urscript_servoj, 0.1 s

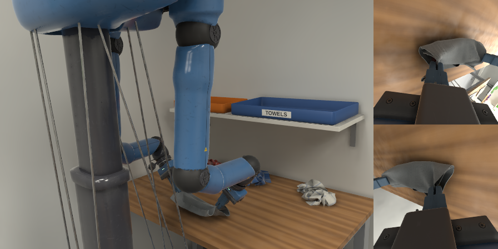R joints -5 -15 99 37 -82 0, 333 -60 64, 0 60 -80, 0 -80 -60, 2. L joints 19 -13 97 35 -96 -18, 336 168 64, 0 -60 -80, 0 -80 60, 2. Torso joints 770. Camera -565 -805 623, 69 69 -20, 70 -71 -5
servoj([-0.0896, -0.2637, 1.7291, 0.6439, -1.4286, 0.0075]) # right
rq_move(248) # right
servoj([0.3234, -0.2205, 1.6911, 0.6077, -1.6793, -0.3162]) # left
rq_move(248) # left
set_torso([0.770])

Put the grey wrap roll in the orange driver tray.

servoj([-0.1020, -0.2677, 1.7722, 0.6235, -1.4572, 0.0457]) # right
rq_move(255) # right
servoj([0.3136, -0.2297, 1.7376, 0.5980, -1.6999, -0.2884]) # left
rq_move(254) # left
